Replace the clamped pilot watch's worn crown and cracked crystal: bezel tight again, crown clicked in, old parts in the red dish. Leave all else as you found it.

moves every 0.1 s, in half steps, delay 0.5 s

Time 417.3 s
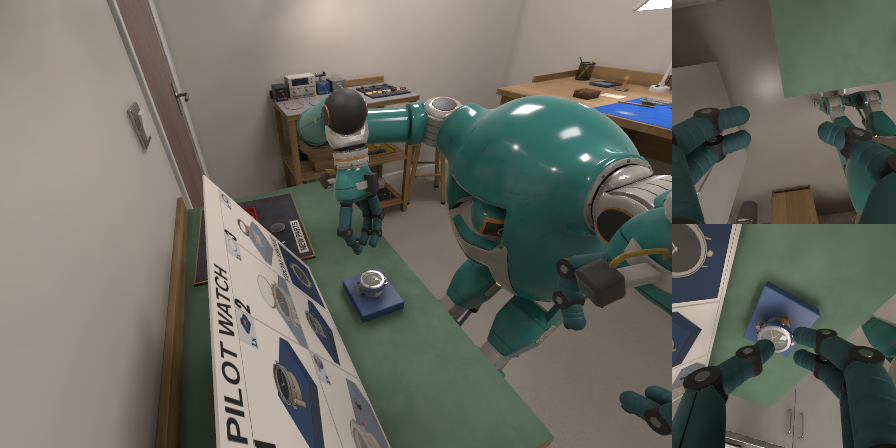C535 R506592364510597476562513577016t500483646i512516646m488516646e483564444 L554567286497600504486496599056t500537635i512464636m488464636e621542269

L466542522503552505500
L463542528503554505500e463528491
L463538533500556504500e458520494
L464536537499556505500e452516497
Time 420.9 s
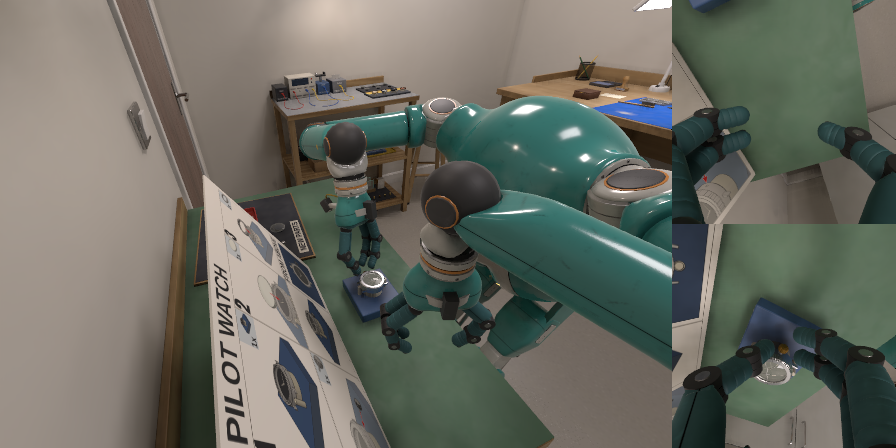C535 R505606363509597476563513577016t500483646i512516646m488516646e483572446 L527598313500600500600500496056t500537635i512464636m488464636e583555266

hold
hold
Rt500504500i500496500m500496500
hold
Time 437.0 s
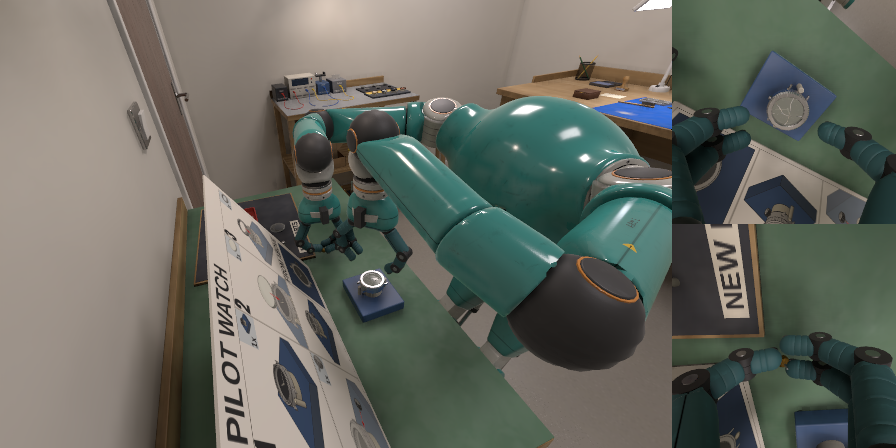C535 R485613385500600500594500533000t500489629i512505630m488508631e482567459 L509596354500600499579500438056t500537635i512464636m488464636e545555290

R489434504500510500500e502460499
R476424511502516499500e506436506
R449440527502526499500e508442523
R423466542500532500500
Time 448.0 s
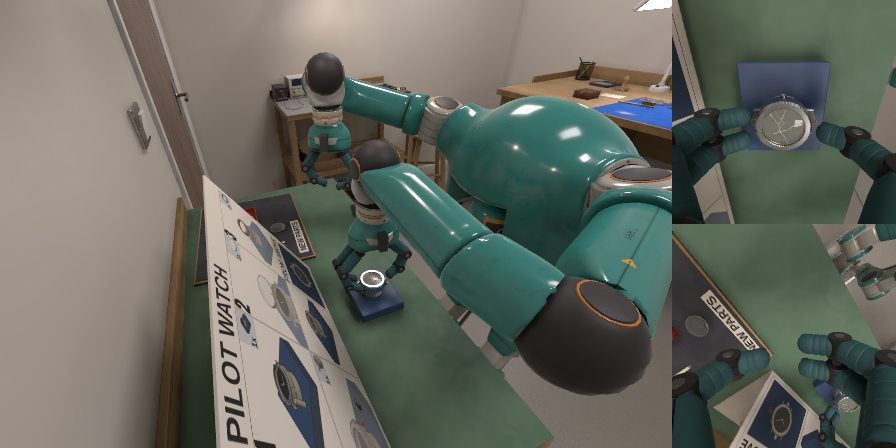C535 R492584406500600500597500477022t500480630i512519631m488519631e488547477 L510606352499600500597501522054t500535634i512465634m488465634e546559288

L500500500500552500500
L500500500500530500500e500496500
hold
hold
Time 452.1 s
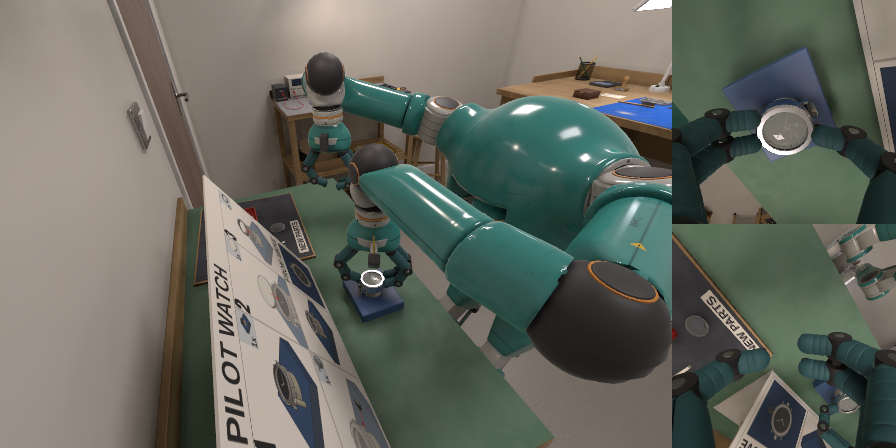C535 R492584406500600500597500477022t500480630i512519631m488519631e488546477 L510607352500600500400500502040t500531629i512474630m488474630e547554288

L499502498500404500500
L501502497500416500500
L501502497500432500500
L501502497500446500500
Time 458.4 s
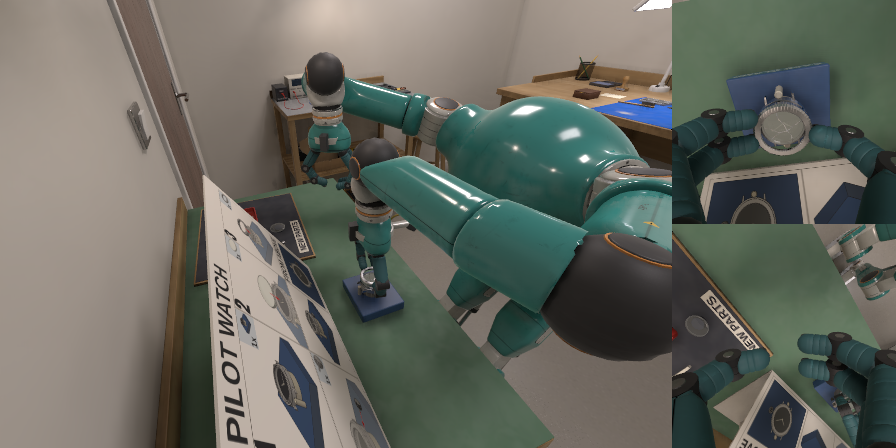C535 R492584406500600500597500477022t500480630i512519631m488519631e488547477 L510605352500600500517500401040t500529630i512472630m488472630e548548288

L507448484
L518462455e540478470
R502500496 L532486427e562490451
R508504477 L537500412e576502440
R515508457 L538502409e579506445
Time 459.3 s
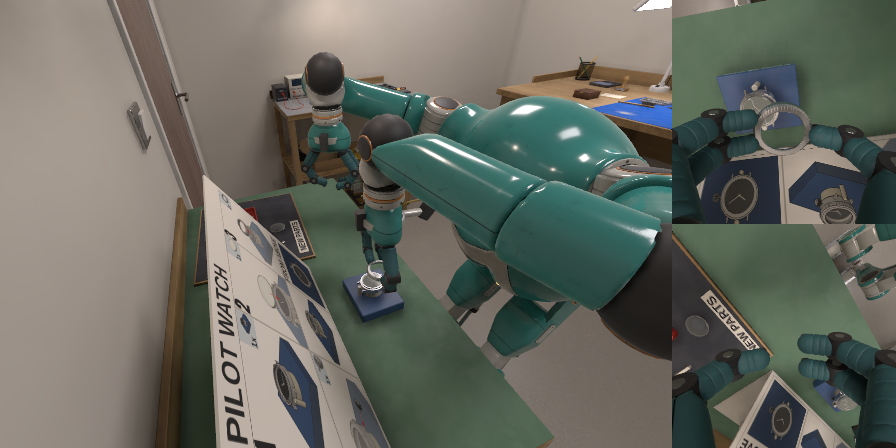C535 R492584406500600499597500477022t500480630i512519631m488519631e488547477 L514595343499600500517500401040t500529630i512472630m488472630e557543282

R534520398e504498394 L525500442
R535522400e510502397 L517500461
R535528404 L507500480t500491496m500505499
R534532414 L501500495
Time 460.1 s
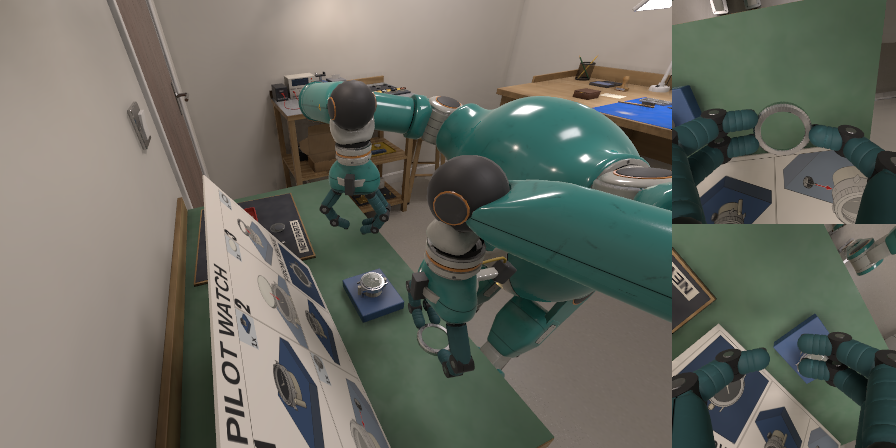C535 R504590369500600500597500477022t500480630i512519631m488519631e486547439 L528596311499600500517500401040t500529630i512472630m488472630e588545267

R500500500
hold
R500502500
R498514501
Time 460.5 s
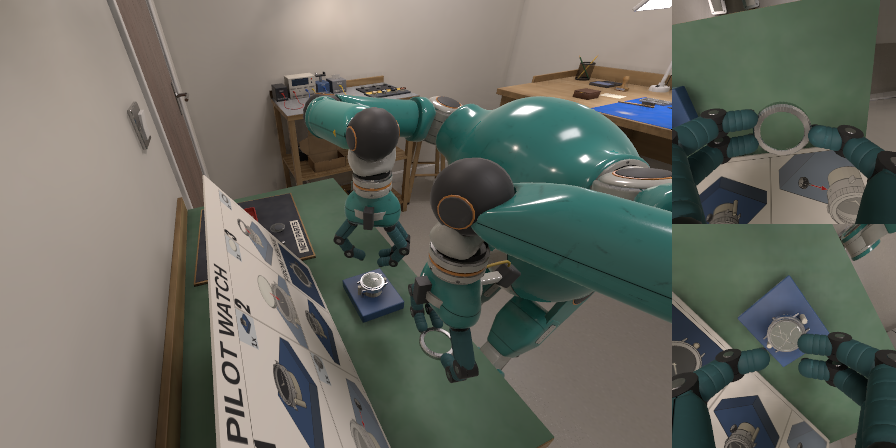C535 R509596354500600500597500477022t500480630i512519631m488519631e489550424 L528596310500600500517500401040t500528629i512472630m488472631e589545267

R496528500501500497500
R496536500
R496536500499500498500
R498528501
R500520500
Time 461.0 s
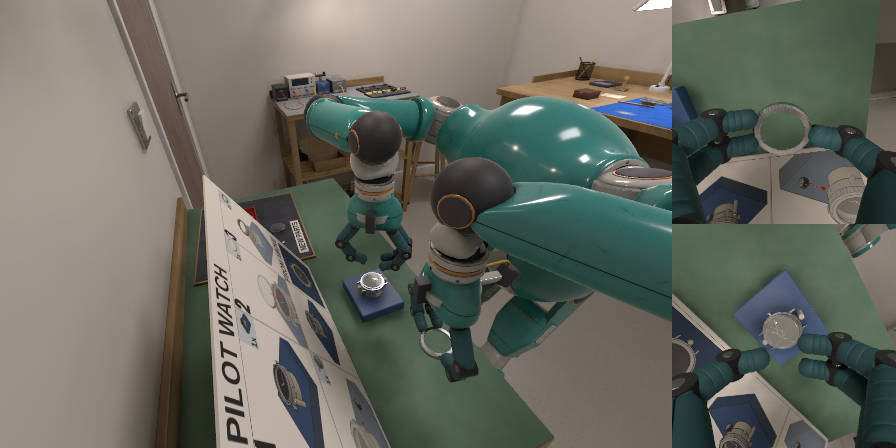C535 R510596353500600500597500477022t500480630i512519631m488519631e489550424 L528596310500600500517500401040t500528629i512472630m488472631e589545267

R500512500e500500500
R500508500
R500504500
hold
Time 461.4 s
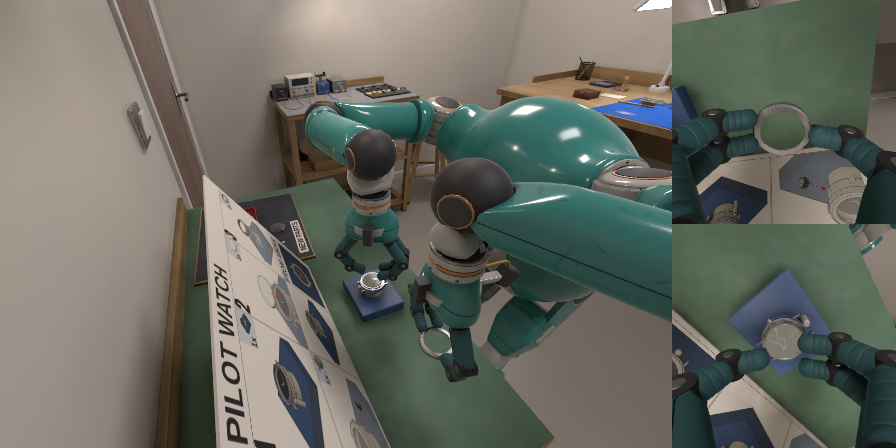C535 R509603354501600500597499477022t500480630i512519631m488519631e488554424 L528596310500600500517500401040t500528629i512472630m488472631e589545267

hold
R500500500t500492501i500508500m500508500
R500498500t500491501i500510500m500509500
Rt500490501i500508500
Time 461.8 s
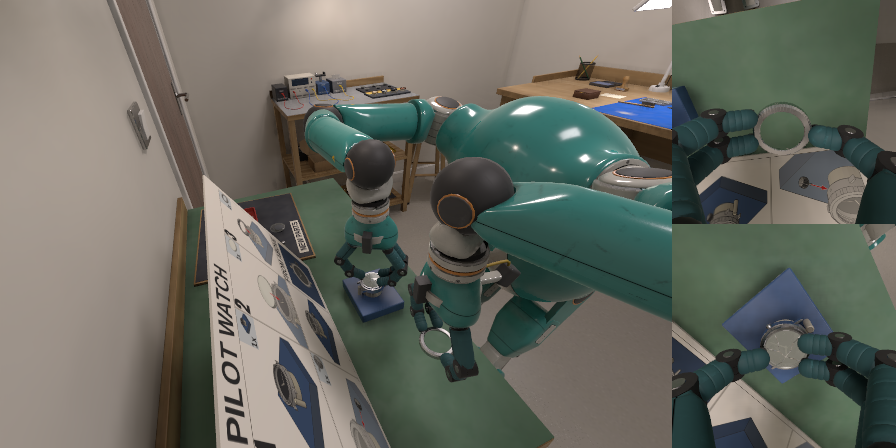C535 R509606354501600499597499477022t500480629i512519631m488519631e488555425 L528596310500600500517500401040t500528629i512472630m488472631e589545267

Rt500497500i500503500m500502500
Rt500501499
Ri500499500
R500502500
hold
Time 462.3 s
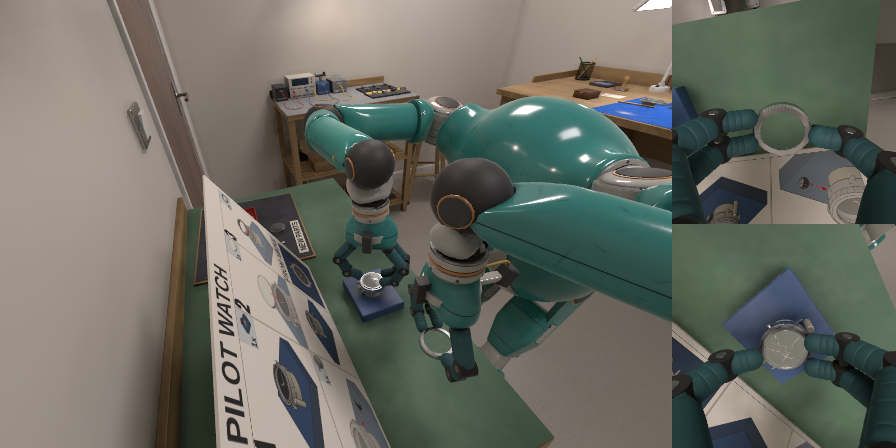C535 R509606354501600499597499477035t500473630i512525630m488526631e488555425 L528596310500600500517500401040t500528629i512472630m488472631e589545267

R500502500
R500502500
hold
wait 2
Rt500504500i500495500m500495500
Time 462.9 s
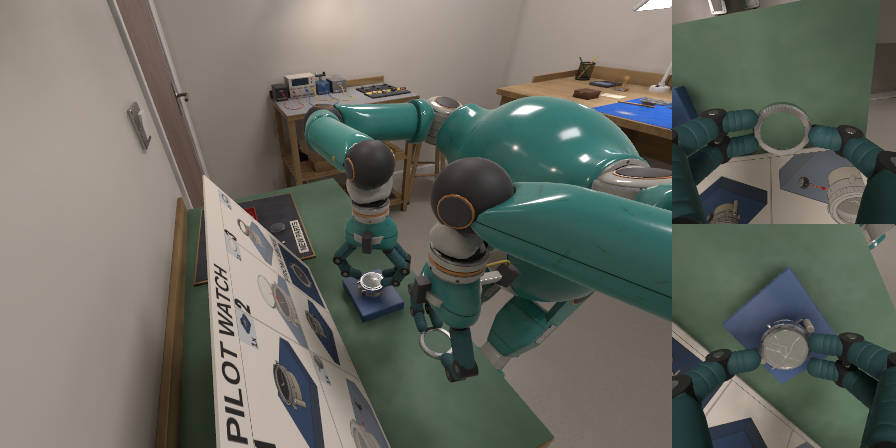C535 R509606354501600499597499477037t500473629i512526630m488526631e488556425 L528596310500600500517500401040t500528629i512472630m488472631e589545267

hold
Ri500495500m500495500
Rt500503500i500501500m500499500
Rt500499500i500499500
Rt500501499i500497499m500497499
Rt500503498i500495498m500495498
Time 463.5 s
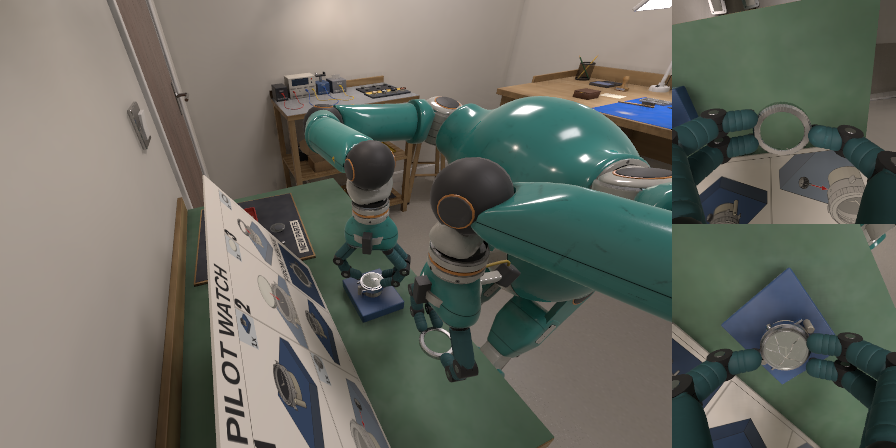C535 R509607354501600499597499477033t500474629i512524630m488524631e488556425 L528596310500600500517500401040t500528629i512472630m488472631e589545267

Rt500502498i500496498m500496498
Rt500502499i500496498m500496498
Rt500501499m500496498
Rt500501500i500496499
Rt500503499i500494498m500494498
Rt500503500i500494499
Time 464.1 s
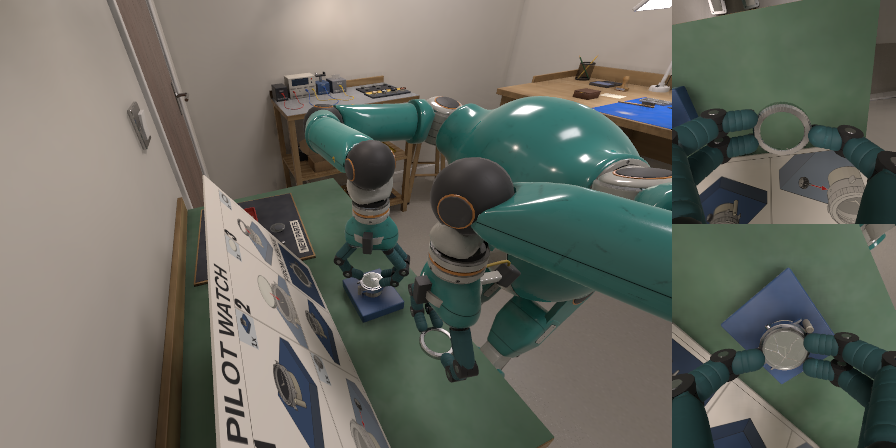C535 R509607353501600499597498477029t500477629i512523631m488523631e488556425 L528596310500600500517500401040t500528629i512472630m488472631e589545267

hold
hold
hold
hold
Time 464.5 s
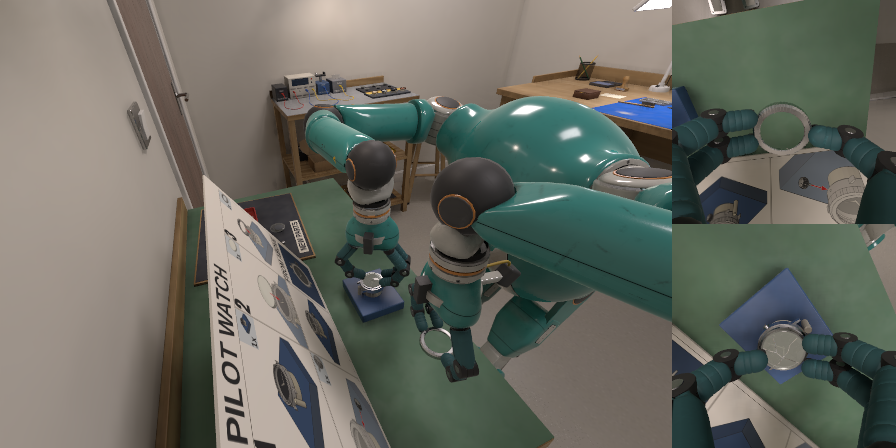C535 R509607353502600499597498477026t500479627i512522630m488522630e488556425 L528596310500600500517500401040t500528629i512472630m488472631e589545267

hold
Ri500495498
hold
hold
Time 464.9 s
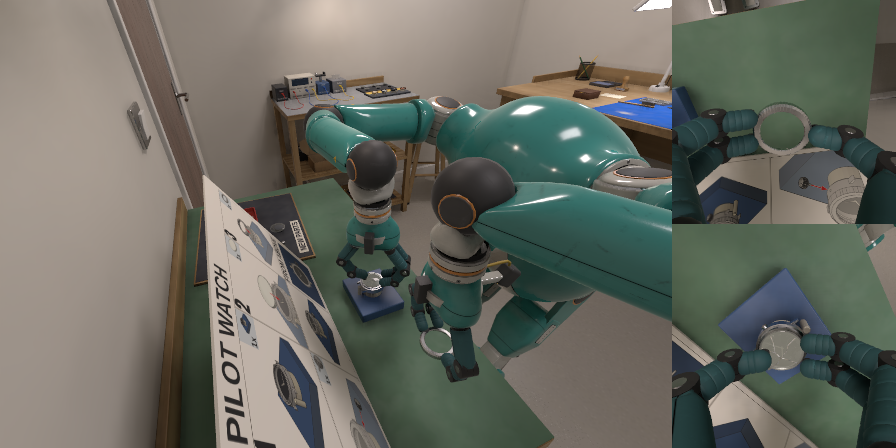C535 R509607353502600499597498477022t500482627i512521630m488520630e488556424 L528596310500600500517500401040t500528629i512472630m488472631e589545267

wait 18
Lt500492497m500507498
hold
hold
hold
hold
hold
hold
hold
hold
hold
hold
hold
hold
hold
hold
hold
hold
hold
R494500501
R494498501
hold
R494498501
R494496501
hold
hold
hold
hold
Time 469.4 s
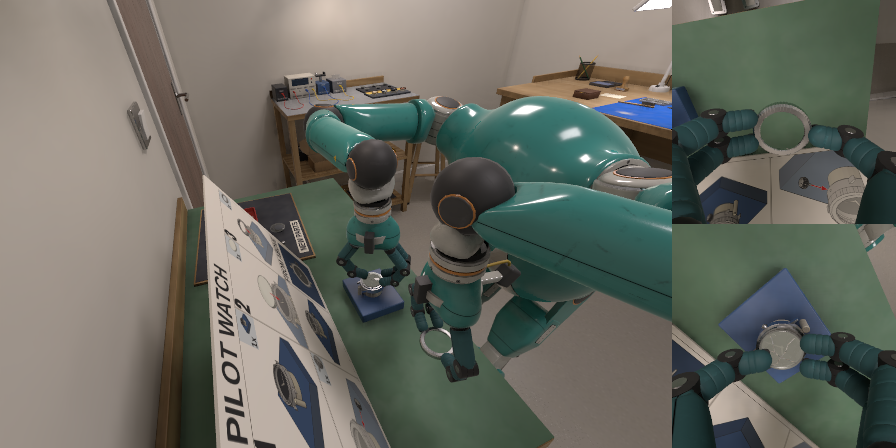C535 R509606353502600499597498477022t500482627i512521630m488520630e488555424 L528596310500600500517500401040t500528629i512472630m488472631e589545267

hold
hold
hold
hold
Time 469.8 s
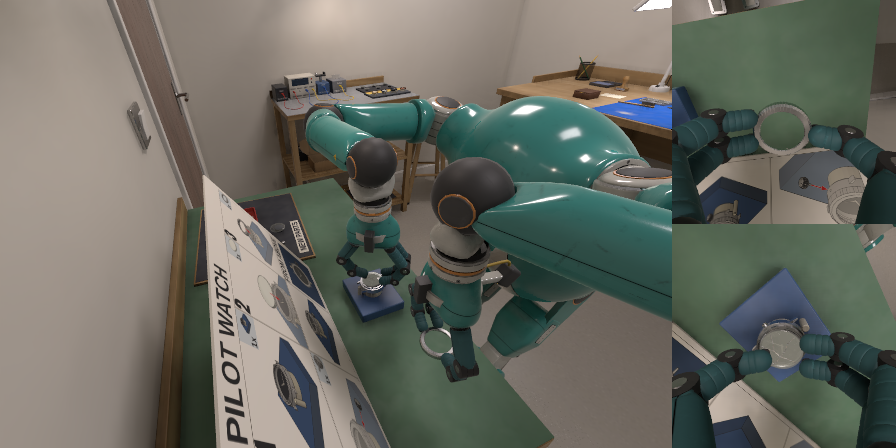C535 R509606353502600499597498477021t500482627i512520630m488520630e488555424 L528596310500600500517500401040t500528629i512472630m488472631e589545267

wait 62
R495502503
R495504503
R494506501
hold
hold
hold
hold
hold
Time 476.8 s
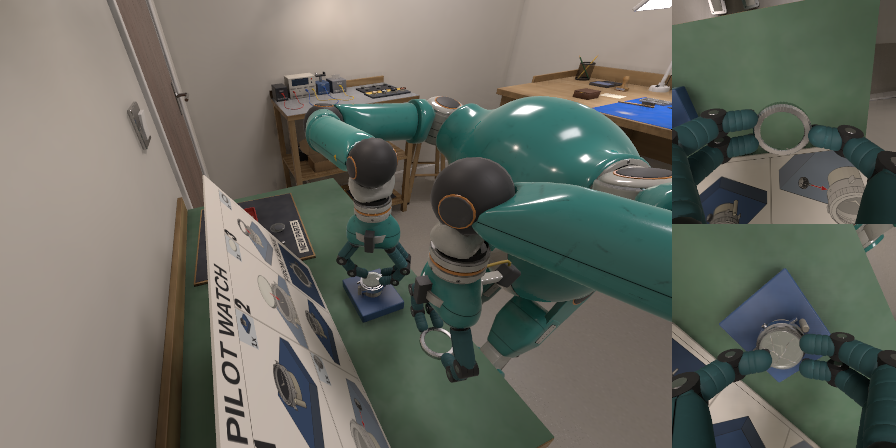C535 R510606353502600499597498477021t500482627i512520630m488520630e488555425 L528596310500600500517500401040t500528629i512472630m488472631e589545267

Rt500498500i500499499m500499499
Rt500494501i500503500m500503500
Rt500492502i500505501m500506501
Rt500493502i500505501
Ri500504500m500505500
Ri500502500m500502500
hold
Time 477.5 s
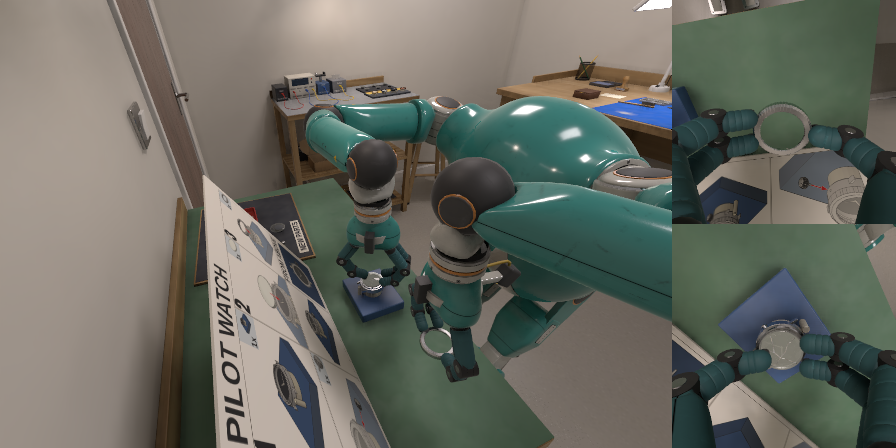C535 R509606353501600499597498477023t500481627i512521630m488520630e488556424 L528596310500600500517500401040t500528629i512472630m488472631e589545267

hold
hold
hold
hold
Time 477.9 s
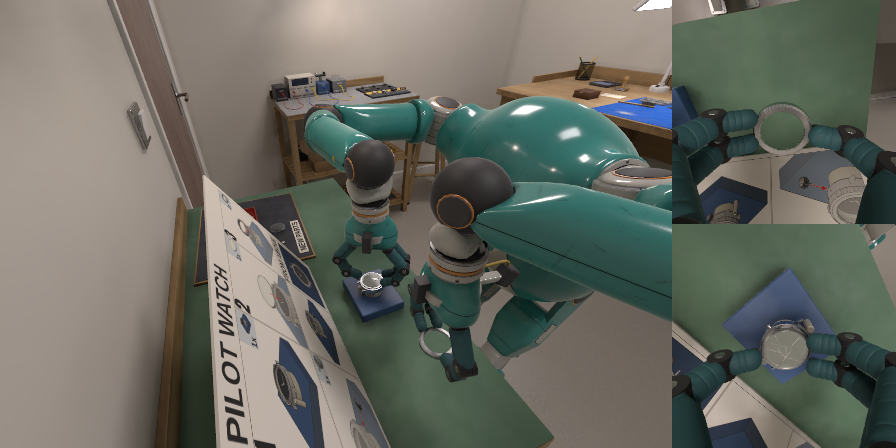C535 R509606354501600499597499477036t500473629i512526631m488526631e488556425 L528596310500600500517500401040t500528629i512472630m488472631e589545267

hold
hold
R500502500
R500504500499500498500
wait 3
Rt500506500i500495500m500495500
hold
Ri500495500m500495500
Rt500498500i500499500m500498500
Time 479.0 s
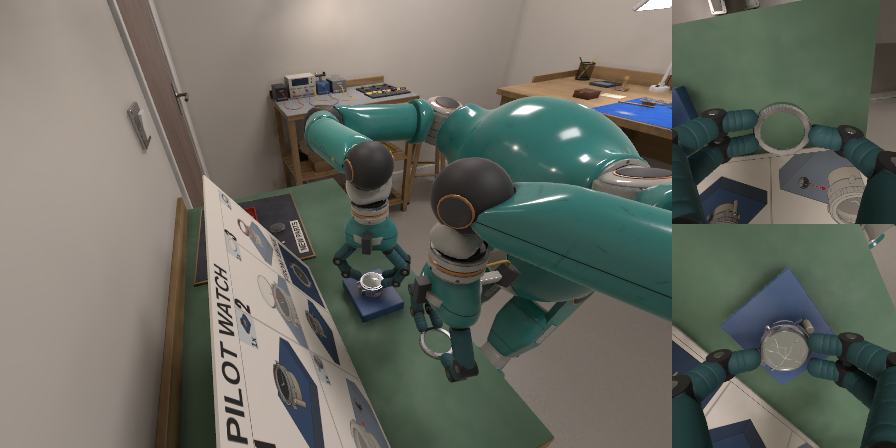C535 R509607354502600499597498477037t500473630i512526631m488527631e488556425 L528596310500600500517500401040t500528629i512472630m488472631e589545267

R500500500t500500499i500498499m500498499
Rt500503498i500496498m500497498
Rt500505497i500495497m500495497
Ri500495498m500495498
Rt500506497i500494498
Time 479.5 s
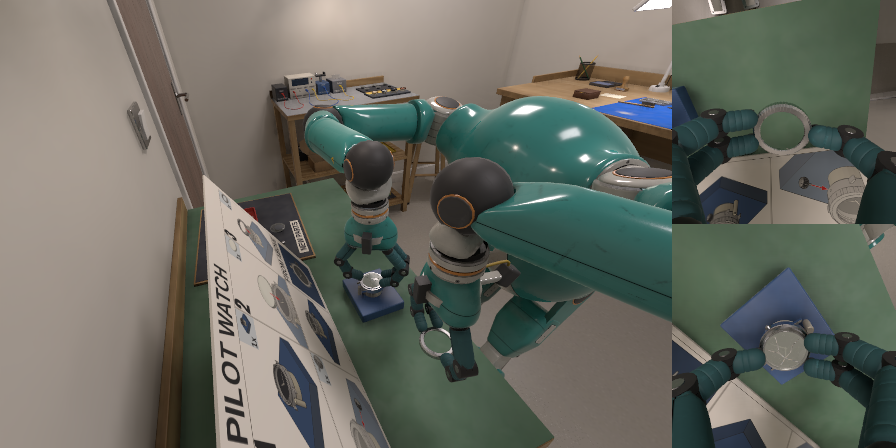C535 R509607354502600499597498477030t500476630i512524631m488523631e488556425 L528596310500600500517500401040t500528629i512472630m488472631e589545267

hold
hold
hold
hold
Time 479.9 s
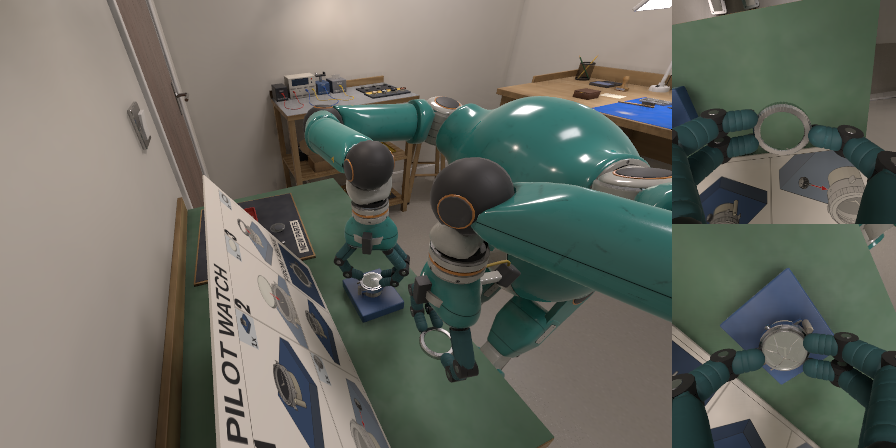C535 R509607354502600499597498477030t500476629i512523631m488523630e488556425 L528596310500600500517500401040t500528629i512472630m488472631e589545267

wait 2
R498498501
hold
R500496500
R500496500
hold
R500498500
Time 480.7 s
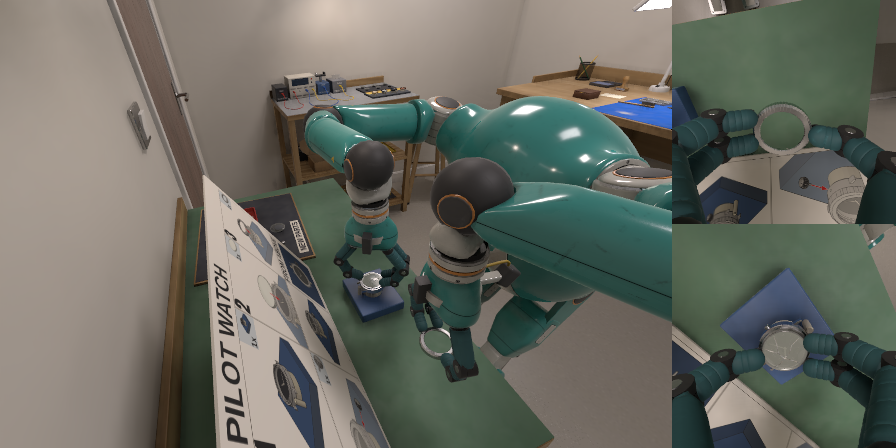C535 R509607354502600499597498477030t500476629i512523631m488523631e488556425 L528596310500600500517500401040t500528629i512472630m488472631e589545267

hold
R500498500
hold
hold
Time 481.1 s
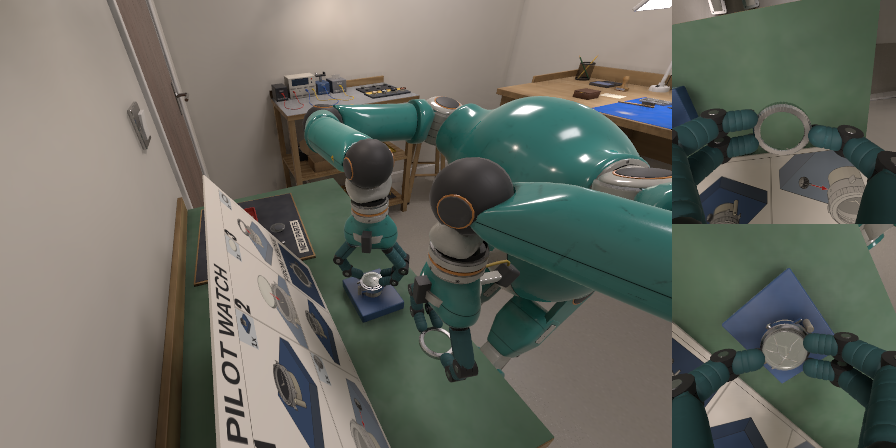C535 R509606354502600499597498477030t500476629i512523631m488523631e488556425 L528596310500600500517500401040t500528629i512472630m488472631e589545267

R500492500
R500480500
R499460503
R493446511
R471458537
R448476567e482486573
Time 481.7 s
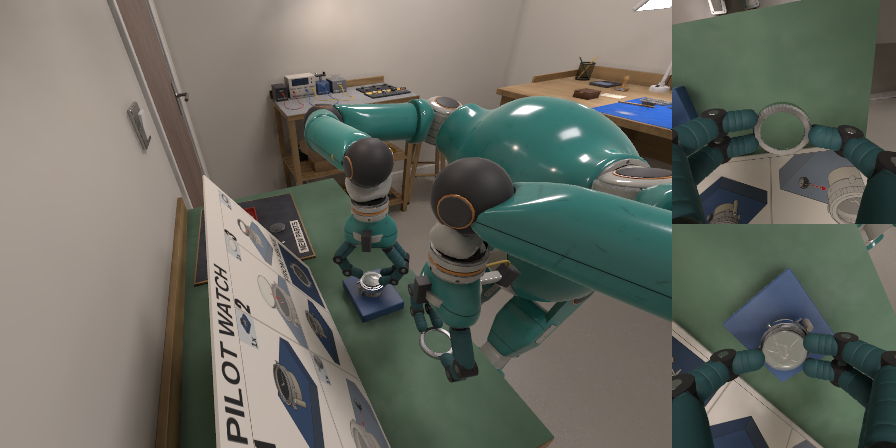C535 R509606354502600499597498477030t500476629i512523631m488523631e488556425 L528596310500600500517500401040t500528629i512472630m488472631e589545267

R436492581
R435496583501500502500
R435498583
R434496582
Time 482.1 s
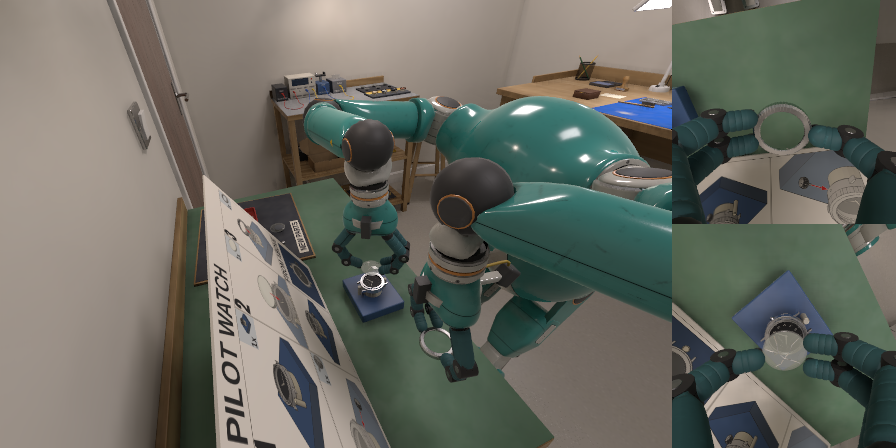C535 R508598355502600499597498477030t500476629i512523631m488523631e488552426 L528596310500600500517500401040t500528629i512472630m488472631e589545267

R430498579
R426498577e504498571
R422500570501500502500e507496561
R419502565
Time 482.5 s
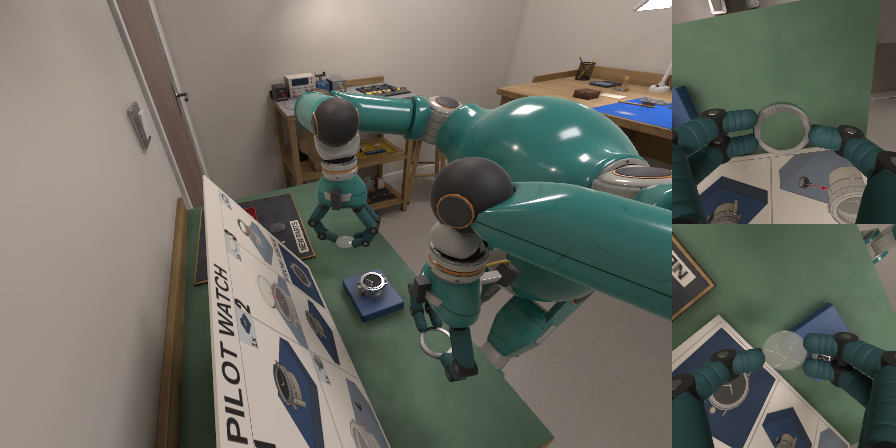C535 R496595371502600499597498477030t500476629i512523631m488523631e484551443 L528596310500600500517500401040t500528629i512472630m488472631e589545267

R413504561 Lt500493498m500507497
R410506556
R410506552501500502500
R408506553
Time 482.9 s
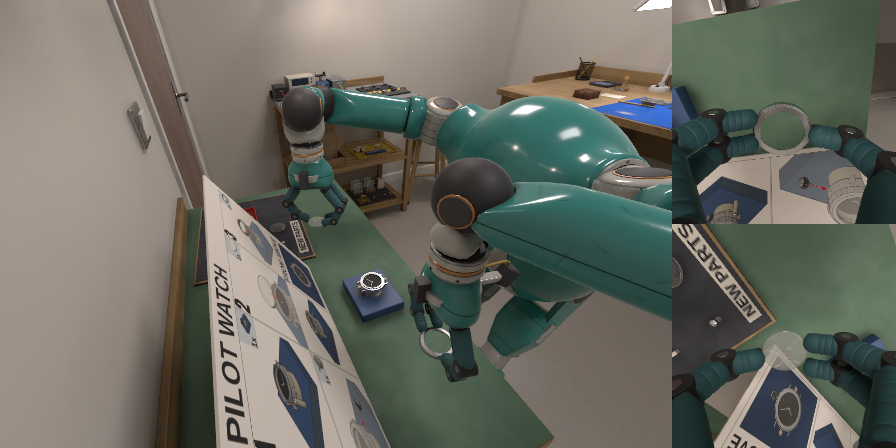C535 R480594388502600499597498477030t500476629i512523631m488523631e484552461 L528596310500600500517500401040t500528629i512472630m488472631e589545267

R408506553
R408506553502502503500
R413506550e499496489
R422504545
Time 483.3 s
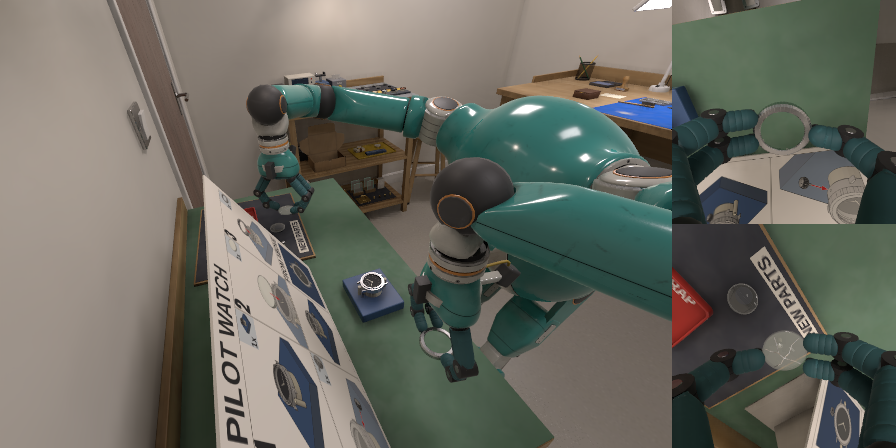C535 R462595401502600499597498477030t500476629i512523631m488523631e485553470 L528596310500600500517500401040t500529629i512472630m488472630e589544267

R437502534
R457504522
R478502510
hold
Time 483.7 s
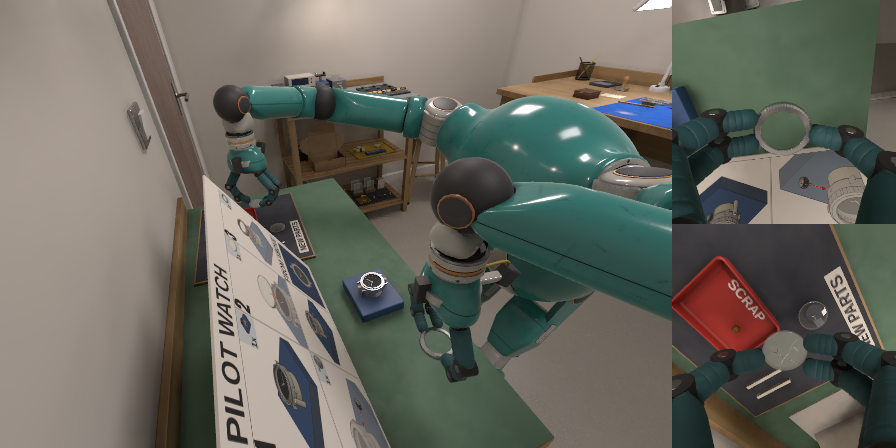C535 R442596413501600499597499476030t500476629i512523631m488523631e485555471 L528596310500600500517500401040t500529630i512472630m488472630e589544267

hold
hold
R500516500
R500534500
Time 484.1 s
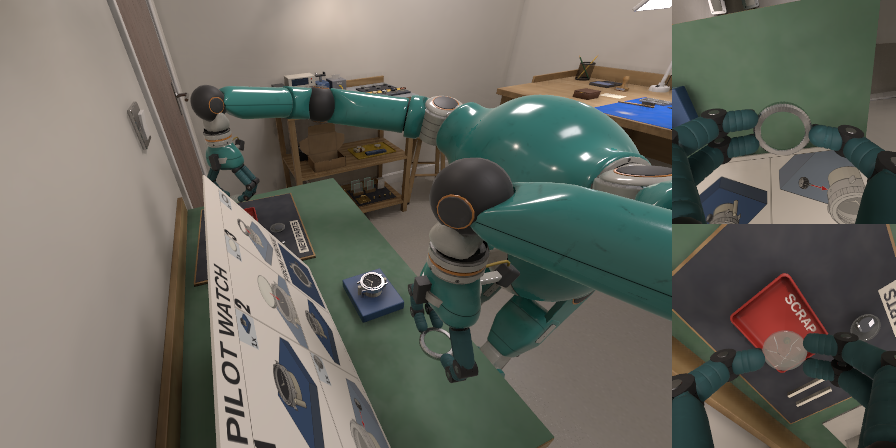C535 R428597421501600499597499476030t500476629i512523631m488523631e484554466 L528596310500600500517500401040t500529630i512472630m488472630e589544267

R500548500
R502552499
R502548499
R500536500
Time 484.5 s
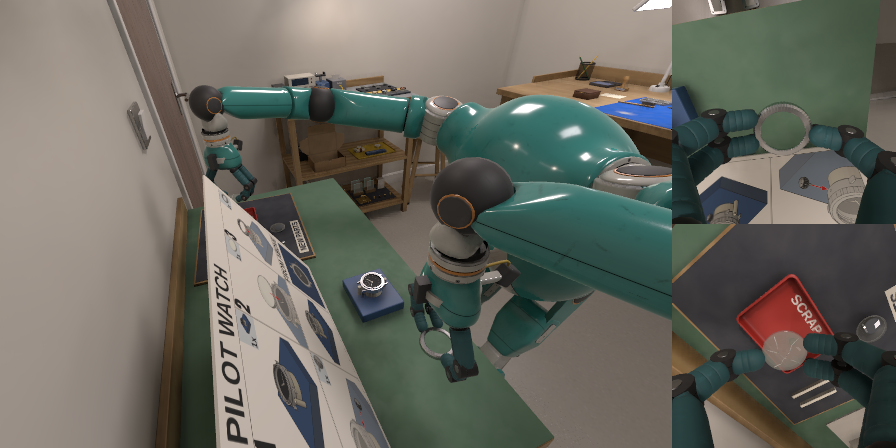C535 R427597421500600500597500476030t500476629i512523631m488523631e484554466 L528596310500600500517500401040t500529630i512472630m488472630e589544267

R500526500
R500520500
R500510500
hold
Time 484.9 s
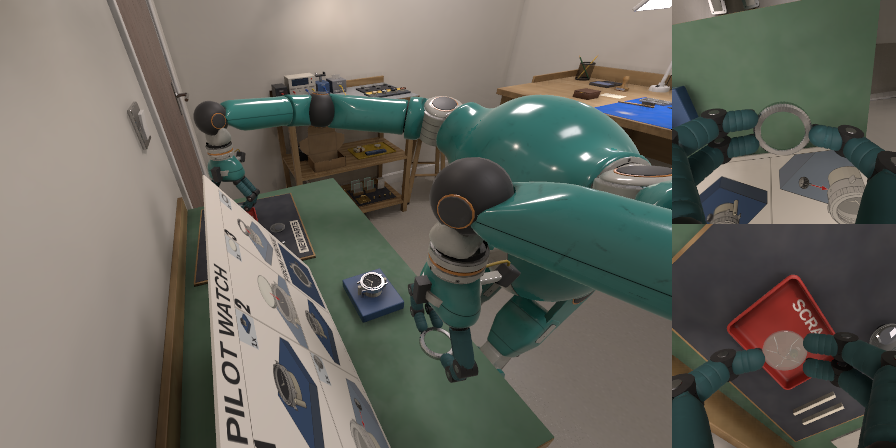C535 R427606421500600500597500476030t500476629i512523631m488523631e484559468 L528596310500600500517500401040t500529630i512472630m488472630e589544267

hold
Rt500504498i500495498m500496499
Rt500501499i500498499m500499499 Lt500492497m500506499
Rt500499500i500501500m500501500
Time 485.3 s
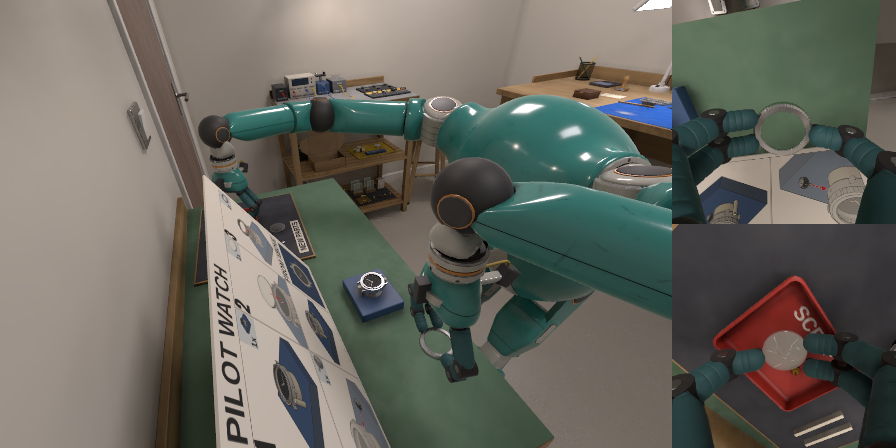C535 R427613421500600500597500476030t500476629i512523631m488523631e484562469 L528596310500600500517500401040t500529630i512472630m488472630e589544267

Rt500498500i500503500m500503500
Rt500496500i500504500m500504500
Rt500496500i500505500m500505500
Ri500503500m500503500
hold
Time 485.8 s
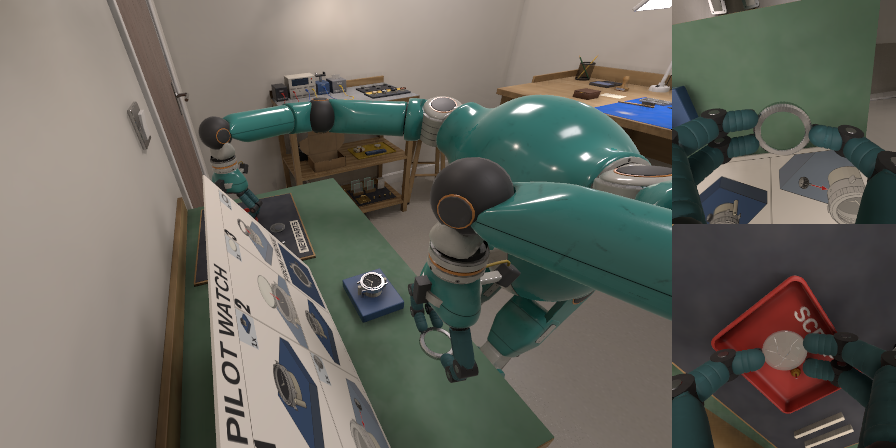C535 R427613421500600500597500476030t500476629i512523631m488523631e484562469 L528596310500600500517500401040t500529630i512472630m488472630e589544267

hold
hold
hold
R500498500
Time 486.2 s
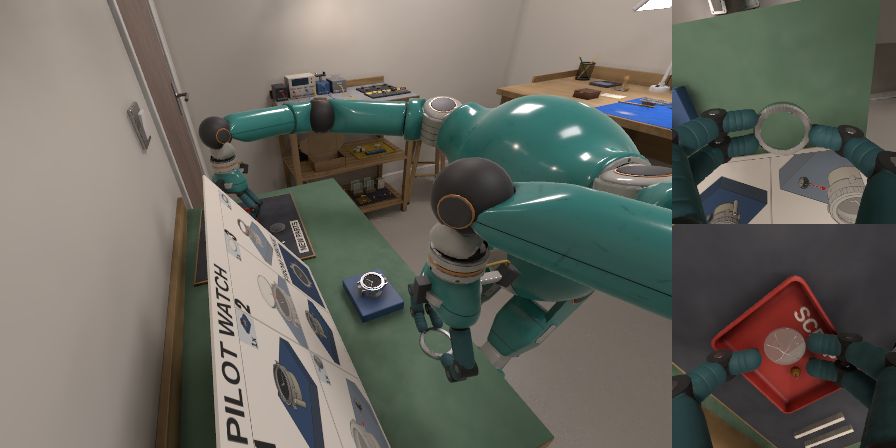C535 R427613421500600500597500476037t500473629i512526631m488526631e484562469 L528596310500600500517500401040t500529630i512472630m488472631e589544267

R500494500
R500480500
R502466499
R511452496500510500500e500472500
R525448491500524500500e506466510
R542464485500540500500e506478519
R555482480500552500500
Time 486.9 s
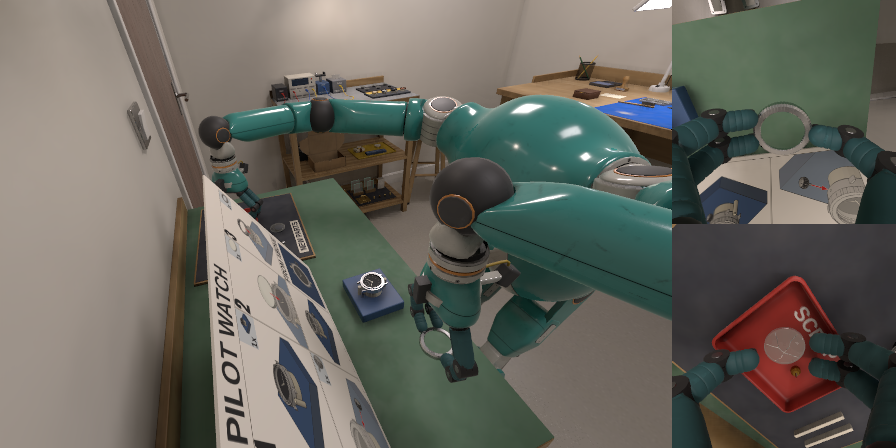C535 R427612421500600500597500476039t500471629i512528631m488528631e484562469 L528596310500600500517500401040t500529630i512472630m488472631e589544267

R562498479501558497500
R562496476499560498500
R562498476499558498500
R559496478499556498500
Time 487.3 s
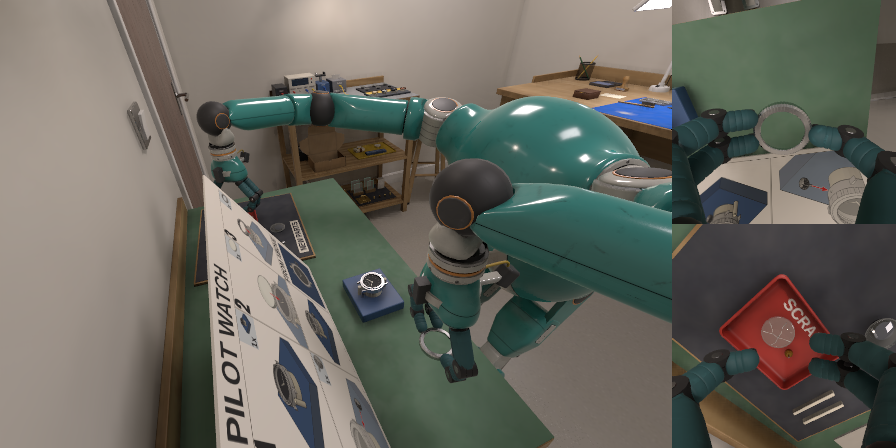C535 R430603420500600500595500468039t500471629i512528631m488528631e484557469 L528596310500600500517500401040t500529630i512472630m488472631e589545267

R547496482499546498500
R534498487500534500500
R517500493502518499500
R505500497
